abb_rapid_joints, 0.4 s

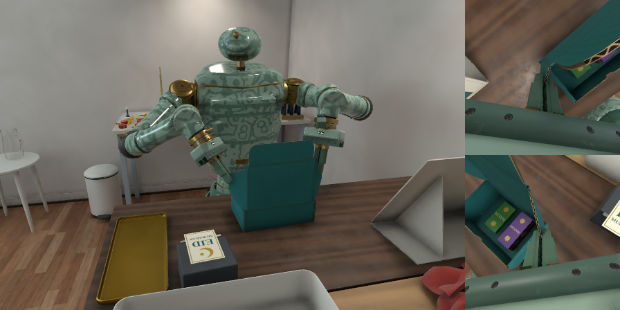R joints 67 42 -41 109 94 -91 23, 598 -151 159, 44 49 -75, 79 -61 6, 2. L joints 97 33 -72 93 113 -106 40, 603 123 166, 23 -20 -95, -77 -63 -5, 2. Torso joints 206. Base. Camera 1374 -312 518, -92 20 -34, 22 98 0
T_ROB_R: MoveAbsJ [66.8,41.7,-40.7,109.0,94.4,-91.0,23.5], vmax, fine, tool0;
T_ROB_R: g_MoveTo 2.4;
T_ROB_L: MoveAbsJ [97.0,32.8,-71.7,93.2,112.8,-106.3,40.4], vmax, fine, tool0;
T_ROB_L: g_MoveTo 2.5;
Set_torso [206.3];
Set_base [0.0,0.0,0.0];

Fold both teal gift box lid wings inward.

T_ROB_R: MoveAbsJ [65.4,32.5,-51.7,125.8,64.9,-115.3,89.5], vmax, fine, tool0;
T_ROB_R: g_MoveTo 3.9;
T_ROB_L: MoveAbsJ [102.4,30.6,-81.5,104.0,103.2,-107.6,96.1], vmax, fine, tool0;
T_ROB_L: g_MoveTo 4.0;
Set_base [-0.1,0.2,0.0];
